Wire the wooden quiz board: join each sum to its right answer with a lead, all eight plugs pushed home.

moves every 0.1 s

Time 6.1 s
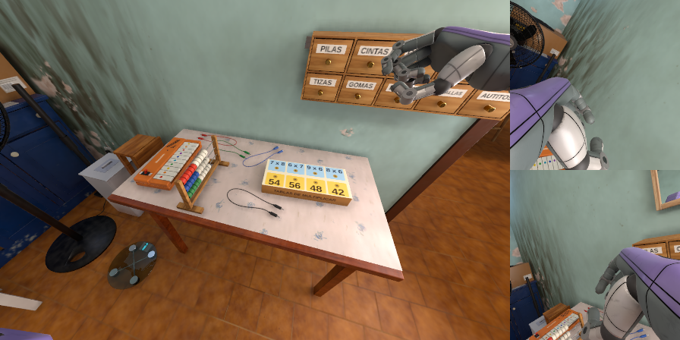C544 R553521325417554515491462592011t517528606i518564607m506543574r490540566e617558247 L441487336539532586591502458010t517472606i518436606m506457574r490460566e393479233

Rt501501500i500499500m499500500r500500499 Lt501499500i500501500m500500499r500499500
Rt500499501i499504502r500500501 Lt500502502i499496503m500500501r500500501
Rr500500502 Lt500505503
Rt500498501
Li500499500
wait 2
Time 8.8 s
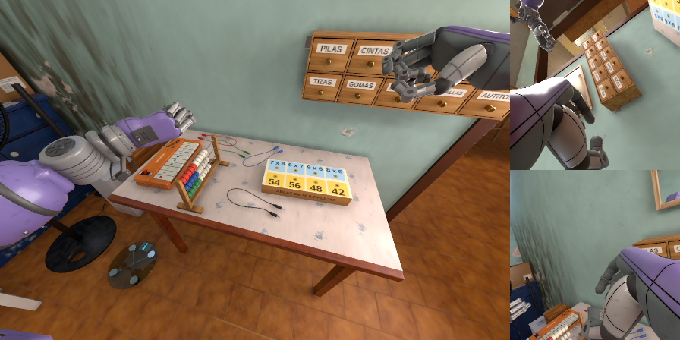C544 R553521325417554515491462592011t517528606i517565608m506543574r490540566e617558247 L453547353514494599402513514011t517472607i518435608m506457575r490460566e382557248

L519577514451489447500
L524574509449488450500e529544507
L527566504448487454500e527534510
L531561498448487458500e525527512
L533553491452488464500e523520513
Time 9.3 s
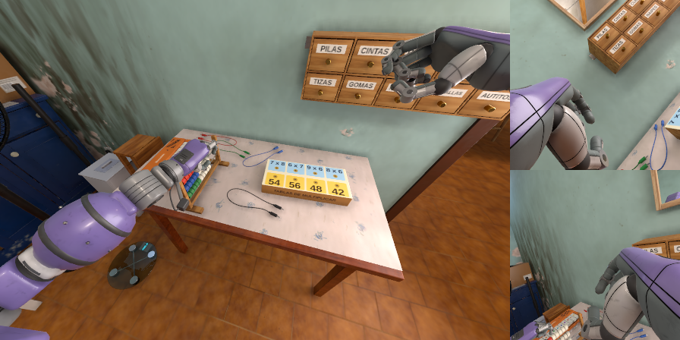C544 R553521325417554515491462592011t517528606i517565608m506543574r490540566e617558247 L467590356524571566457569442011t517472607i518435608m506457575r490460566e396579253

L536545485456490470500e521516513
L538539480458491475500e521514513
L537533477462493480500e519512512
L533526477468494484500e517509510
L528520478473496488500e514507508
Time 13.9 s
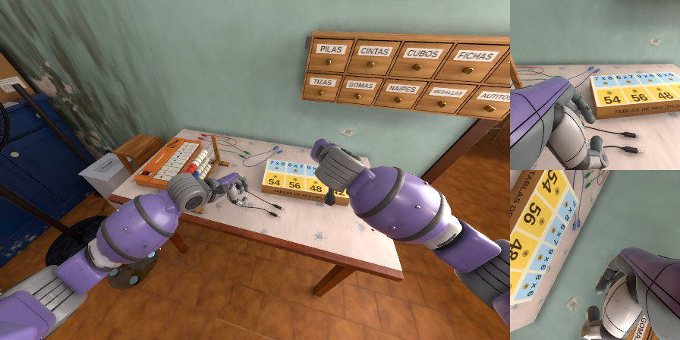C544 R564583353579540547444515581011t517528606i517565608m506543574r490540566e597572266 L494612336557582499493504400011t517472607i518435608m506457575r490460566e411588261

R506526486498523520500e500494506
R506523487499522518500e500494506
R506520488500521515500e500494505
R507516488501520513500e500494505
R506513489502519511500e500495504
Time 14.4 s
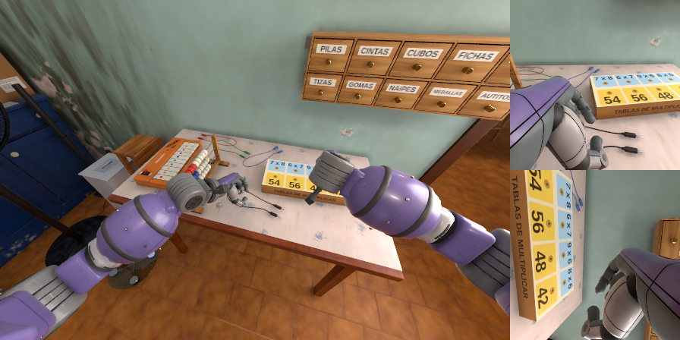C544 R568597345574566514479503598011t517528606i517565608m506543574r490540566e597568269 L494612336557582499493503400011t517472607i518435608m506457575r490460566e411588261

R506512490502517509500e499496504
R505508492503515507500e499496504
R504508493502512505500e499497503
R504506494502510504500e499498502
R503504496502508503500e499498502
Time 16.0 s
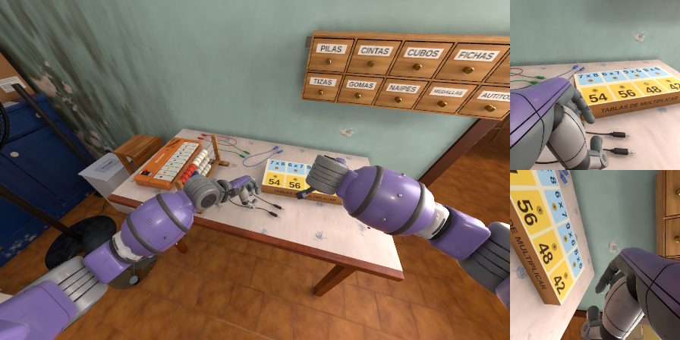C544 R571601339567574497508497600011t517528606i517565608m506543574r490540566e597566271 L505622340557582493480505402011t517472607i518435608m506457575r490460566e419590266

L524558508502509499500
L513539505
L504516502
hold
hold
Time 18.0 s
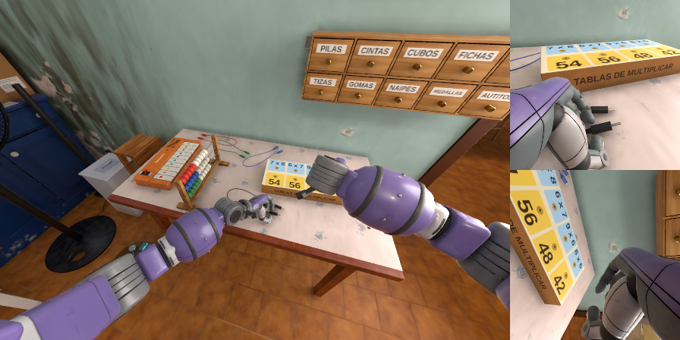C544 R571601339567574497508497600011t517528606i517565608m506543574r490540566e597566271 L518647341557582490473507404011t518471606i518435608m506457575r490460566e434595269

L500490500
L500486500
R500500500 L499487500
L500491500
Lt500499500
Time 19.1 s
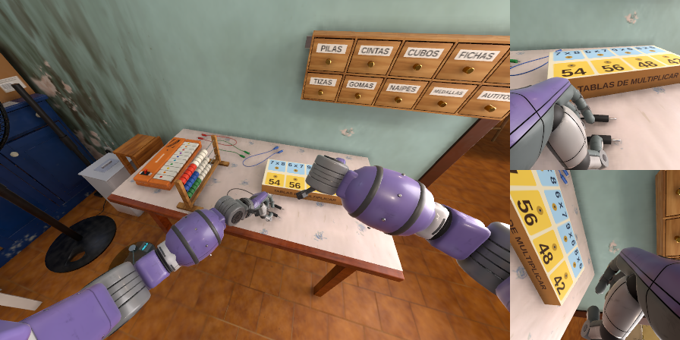C544 R571602339567574497508497600011t517528606i517565608m506543574r490540566e597566271 L518644341557582495482507402011t517472606i518435608m506457575r490460566e436598264

L500509500500484500500
L500508500500489500500
L500507500501495500500
L500506500
L500504500
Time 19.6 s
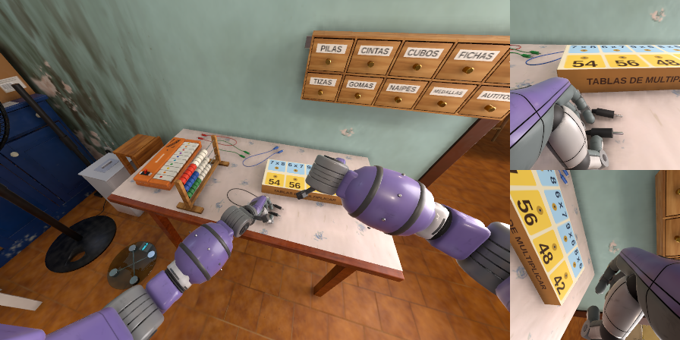C544 R571602339567574497508497600011t517528606i517565608m506543574r490540566e597566271 L518647342558582505499507400011t517471606i518435608m506457575r490460566e443603257

hold
hold
Lt500501501
Lt500496501i501505500
hold
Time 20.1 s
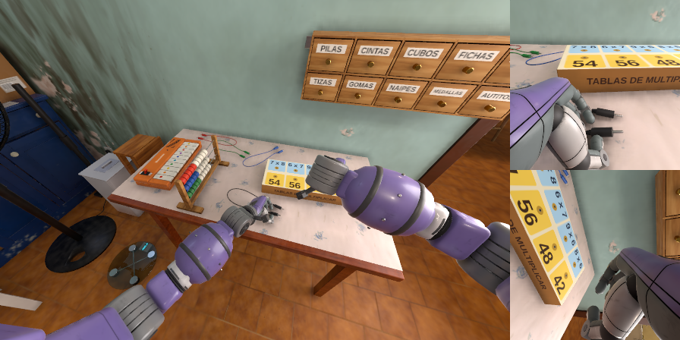C544 R571602339567574497508497600011t517528606i517565608m506543574r490540566e597566271 L518647342558582505499507400010t518471606i518435608m506457575r490460566e443603257

Li500505500
Lt499497500i500505500
Li500505500
Lt499498500i501505500
Lt500498498i501505497m500500499r500500499
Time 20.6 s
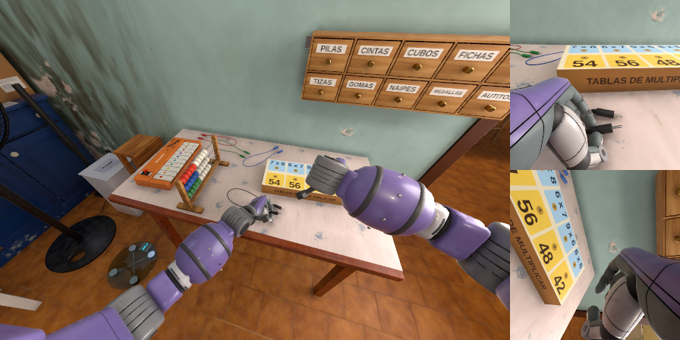C544 R571602339567574497508497600011t517528606i517565608m506543574r490540566e597566271 L518647342558582505499508400002t518467607i518442609m506457575r490460566e443603257

Lt501487493i503514492m500500497r500500497
Lt502478487i505521485
Lt501481489i504518488m500500497r500500497
L500499500t500485492i503514491m500500497r500500497
L500496500t499489495i502511494m500500497
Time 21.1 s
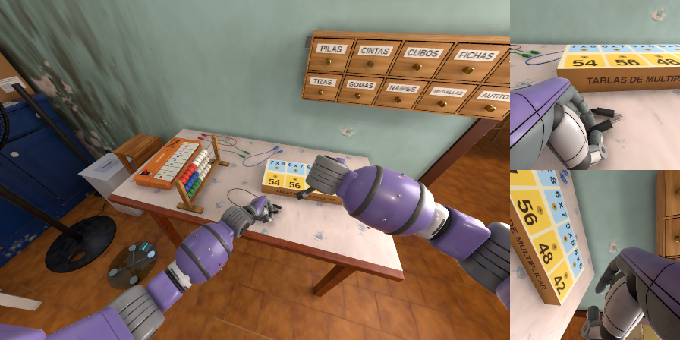C544 R571602339567574497508497600011t517528606i517565608m506543574r490540566e597566271 L518648342557582505498507400000t519465606i519445608m506457570r490460562e443603257

L500492500m500500497r500500497
L500487500t500489494m500500497r500500497e495498501
R495497507 L494480498e489497500
R487493519 L485472495i499511493m500500497r500499497e479497497
R477492532 L472468492
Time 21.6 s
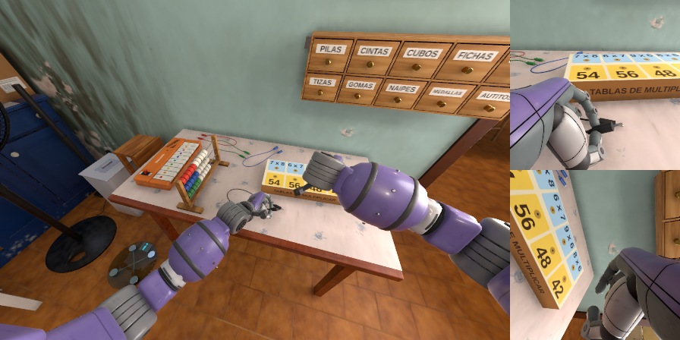C544 R569601342567574497508497600011t517528606i517565608m506543574r490540566e593566274 L516641341557582505499508400000t518465607i522445608m506457567r490460558e438602256

R469496542500499500500 L463465490500500499500t502487492i500512492m500500497
R462505543 L456465487t501485491i503514490m500499498r500499499
R457516536 L451466485t502483489i504516488r500498499
R453528523e450505517 L448468484t502481488i504518487m500499499
R451539508501499500500e454511508 L447471484t502479486i504520485
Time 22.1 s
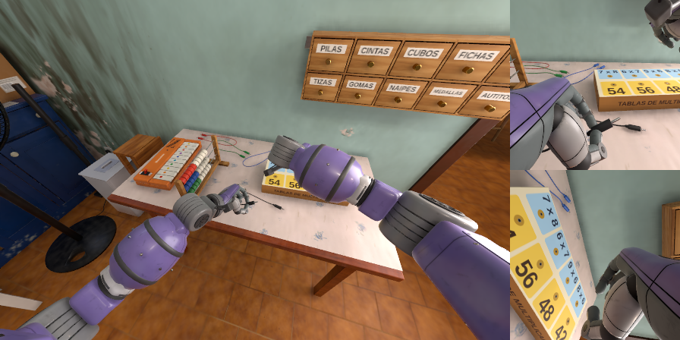C544 R549605361567574497507497600011t517528606i517565608m506543574r490540566e569566287 L492621334558581506499508400000t520464606i519445608m507456563r490457556e415596250

R451549492501498500500e458519498 L448476485t502477484i505522483
R453555478e463526490 L452481486
R459555473e467525487 L460488488
R467552476 L468497490
R477538483 L477500494
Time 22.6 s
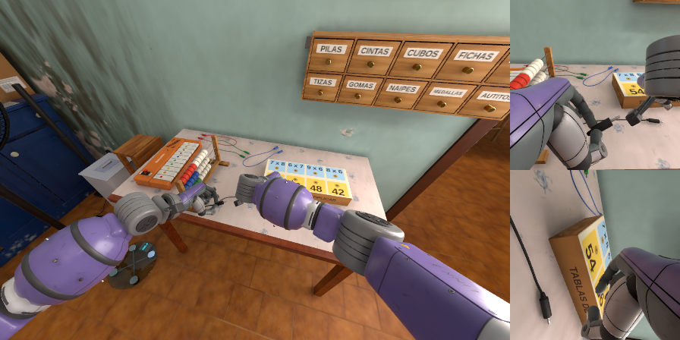C544 R526632353567574499506496600011t517528606i517565608m506543574r490540566e550577283 L469613327558581506499508400000t520464606i519445608m507455563r490457556e394581241

R489519492 L489501497
R498504499
hold
hold
hold
hold
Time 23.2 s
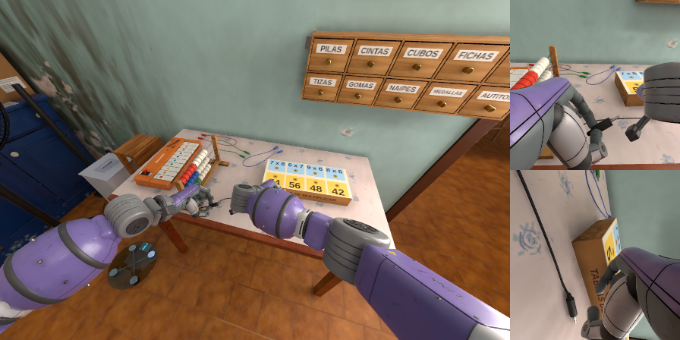C544 R523637351567574499506496600011t517528606i517565608m506543574r490540566e547579281 L467613326558581506499508400000t520464606i519445608m507455563r490457556e392578240

hold
R503507499500496500500
R504514498500493500500
R504517497500491500500
R502515499500492500500 L500500500
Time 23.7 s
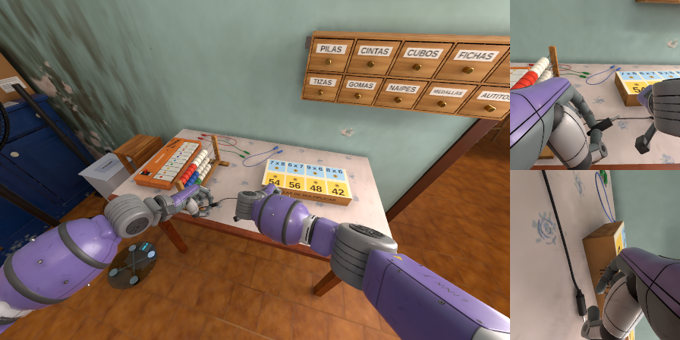C544 R525641350567574504498496600011t517528606i517565608m506543574r490540566e550581280 L467613326558581506499508400000t520464606i519445608m507455563r490457556e392578240

R501513499500495500500
R501511500
R501508500
R500506500
Lt500478485i505522482
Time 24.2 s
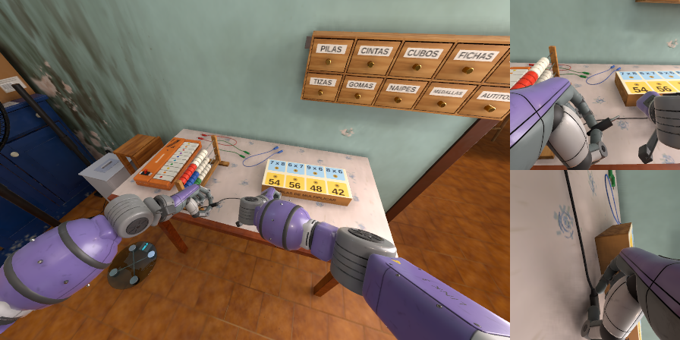C544 R525647350567574507493496600011t517528606i517565608m506543574r490540566e550583278 L467613326558581506499508400000t520464606i519445608m507455563r490457556e392578240

hold
R500501499
hold
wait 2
R500495500
R500489500
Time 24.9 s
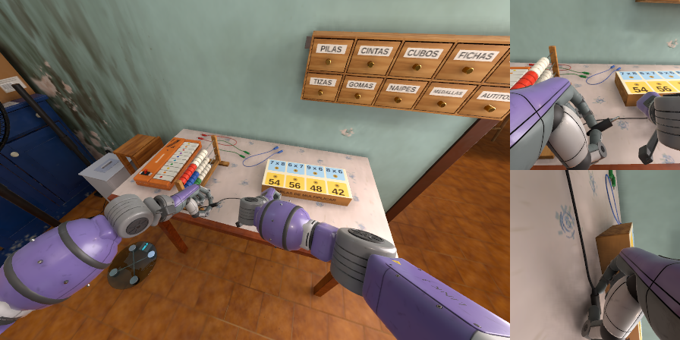C544 R525646350567574507493497600011t517528606i517565608m506543574r490540566e550583278 L467613326558581506499508400000t519464606i519445608m507455563r490457556e392578240

R500486501
R500487500
R500492500
hold
hold
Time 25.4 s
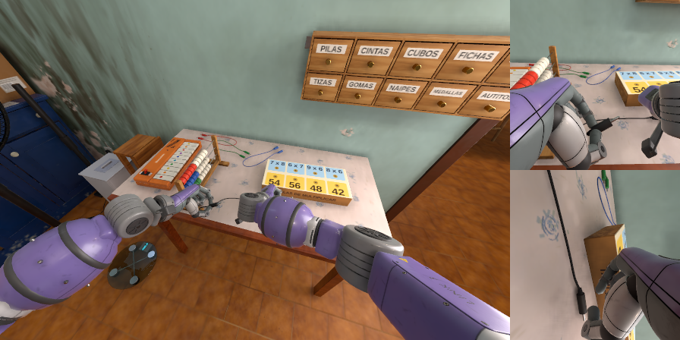C544 R525641350567574507493496600011t517528606i517565608m506543574r490540566e552582279 L467613326558581506499508400000t519464606i519445608m507455563r490457556e392578240

R495504502500493500500
R491508503500487500500
R492509503500485500500e510499500
R495508502500487500500
R498507501500491501500
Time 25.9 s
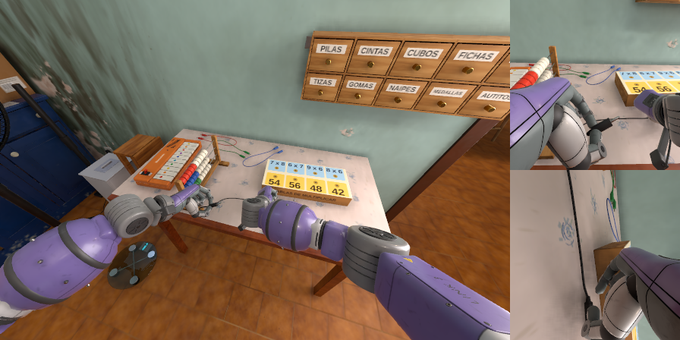C544 R522645352564574520475496597011t517528606i517565608m506543574r490540566e556582279 L467613326558581506499508400000t519464606i519445608m507455563r490457556e392578240

R499507500500496501500
R499505500
R500504500
R500502500
hold
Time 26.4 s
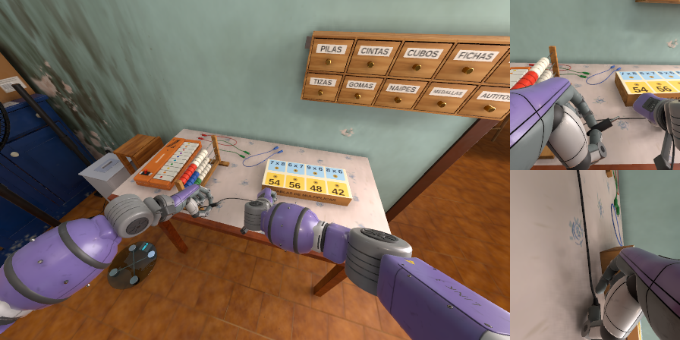C544 R522647352563574522471496596011t517528606i517565608m506543574r490540566e556583278 L467613326558581506499508400000t519464606i519445608m507455563r490457556e392578240

hold
hold
Rt501505501i501495500
Rt501505500
Ri501495500 Li505523481
Ri501495500
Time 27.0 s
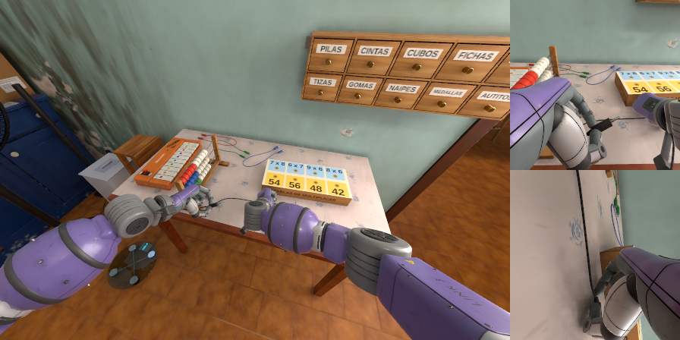C544 R522647352563575522471496596004t517533606i518561608m506543574r490540566e556583278 L467613326558581506499508400000t519464606i519445608m507455563r490457556e392578240

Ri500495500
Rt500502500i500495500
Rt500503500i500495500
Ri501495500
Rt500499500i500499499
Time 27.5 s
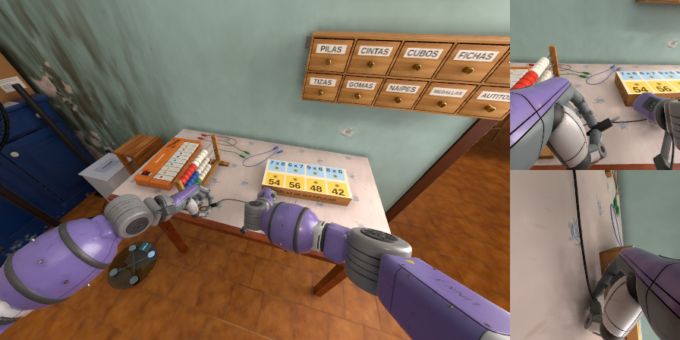C544 R521647352563575522471496596000t518536606i519556608m506543574r490540566e556583278 L467613326558581506499508400000t519464606i519445608m507455563r490457556e392578240

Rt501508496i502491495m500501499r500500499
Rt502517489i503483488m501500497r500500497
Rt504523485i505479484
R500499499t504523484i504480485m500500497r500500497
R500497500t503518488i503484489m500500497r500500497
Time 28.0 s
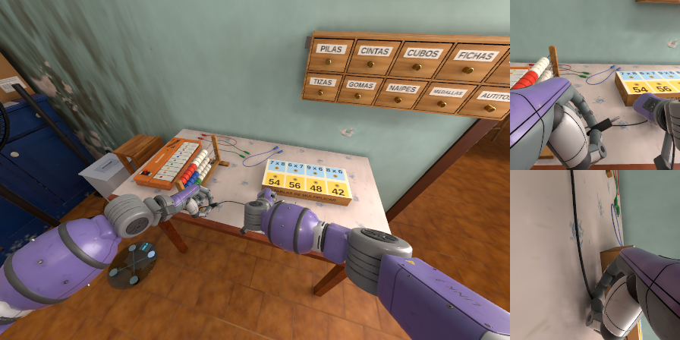C544 R521647352563575522471496596000t517539605i520551606m506543570r490540563e556583278 L467613326558581506499508400000t519464606i519445608m507455563r490457556e392578240

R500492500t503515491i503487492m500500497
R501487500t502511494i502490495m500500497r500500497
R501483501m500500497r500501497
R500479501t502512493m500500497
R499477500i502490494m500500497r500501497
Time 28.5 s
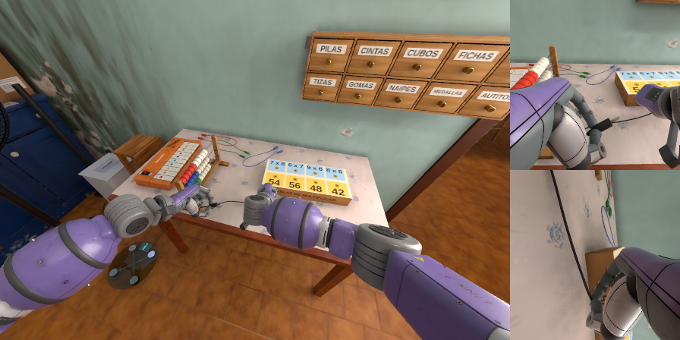C544 R521638352563575522471496596000t517538606i519550607m507543566r490541558e559581279 L467613326558581506499508400000t519464606i519445608m507455563r490457556e392578240

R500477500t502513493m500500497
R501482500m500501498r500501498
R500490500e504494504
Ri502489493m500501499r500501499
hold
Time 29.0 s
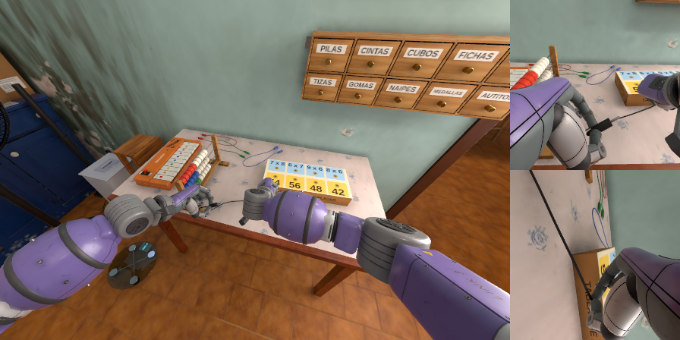C544 R522632352563575522471496596000t517538607i520551608m507544563r490542556e562578281 L467613326558581506499508400000t519464606i519445608m507455563r490457556e392578240

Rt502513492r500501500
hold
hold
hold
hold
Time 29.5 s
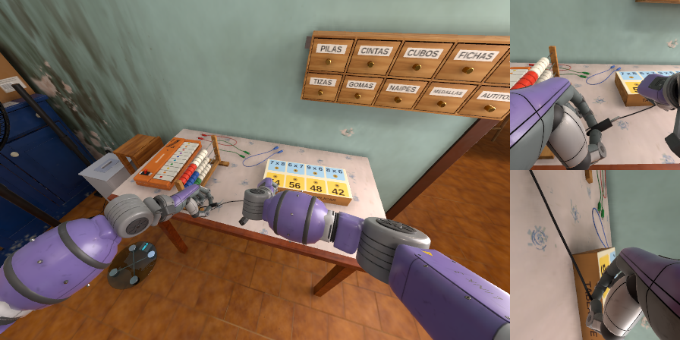C544 R522632352563575522471496596000t517538607i520550608m507545563r490543556e562578281 L467613326558581506499508400000t519464606i519445608m507455563r490457556e392578240

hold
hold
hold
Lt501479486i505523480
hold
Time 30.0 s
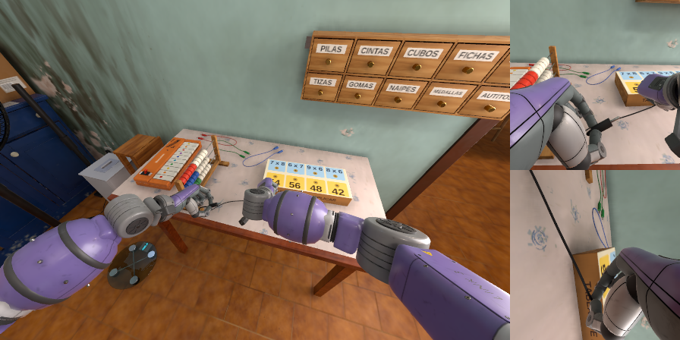C544 R522632352563575522471496596000t517538607i520550608m507545563r490543556e562578281 L467613326558581506499508400000t519464606i519445608m507455563r490457556e392578240

hold
hold
hold
hold
hold
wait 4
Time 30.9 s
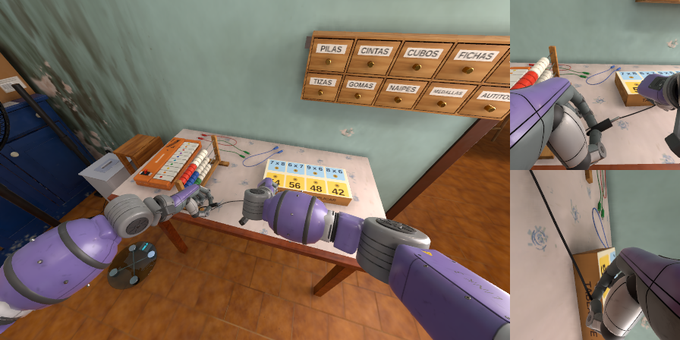C544 R522632352563575522471496596000t517538607i520550608m507545563r490543556e562578281 L467613326558581506499508400000t519464606i519445608m507455563r490457556e392578240

hold
hold
hold
hold
hold
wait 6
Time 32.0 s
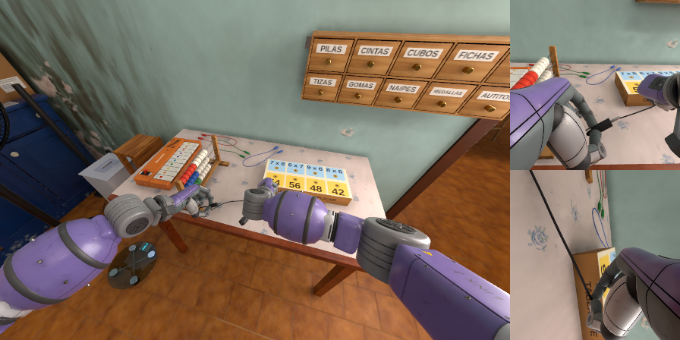C544 R522632352563575522471496596000t517538607i520550608m507545563r490543556e562578281 L467613326558581506499508400000t519464606i519445608m507455563r490457556e392578240

hold
hold
hold
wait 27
Lt502479487i506523479
hold
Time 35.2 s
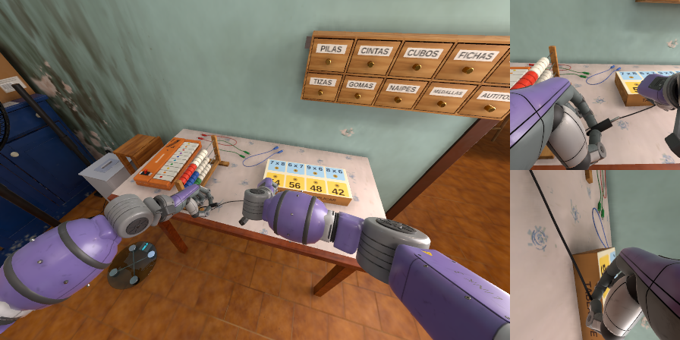C544 R522632352563575522471496596000t517538607i520550608m507545563r490543556e562578281 L467613326558581506499508400000t519464606i519445608m507455563r490457556e392578240

hold
hold
hold
hold
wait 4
R500508500t502513493i502490493
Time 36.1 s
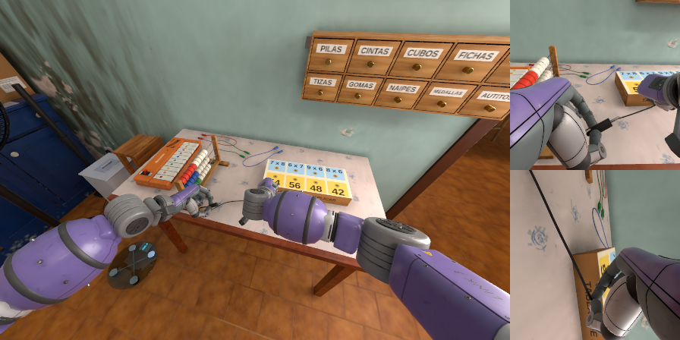C544 R522632352563575522471496596000t517538607i520550608m507545563r490543556e562578281 L467613326558581506499508400000t519464606i519445608m507455563r490457556e392578240

R500516500t502506496i501497496m500499503r500499503
R500521500t501496499i499508499m500500507r500497507
R500521500t501490500i498514500m500499510r500499507
R500521499t500488501i497515501m500500509r500499506
R500519499t500492501i499509501m500500502r500499504
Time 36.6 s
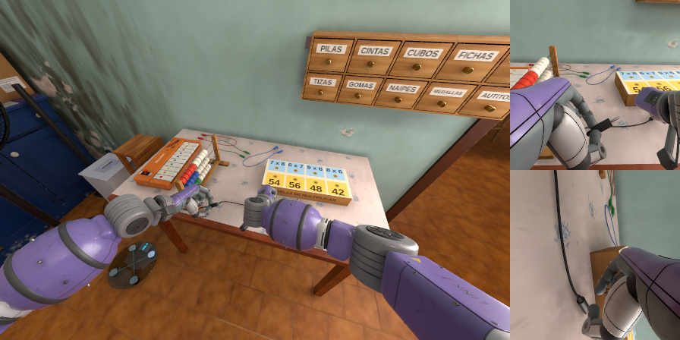C544 R521643352563575522471496596010t518529607i518565608m507544573r490541564e558581279 L467613326558581506499508400000t519464606i519445608m507455563r490457556e392578240

R500512500t500498500m500500502
hold
Ri500499500
hold
R500500500
R500502500
R500504500
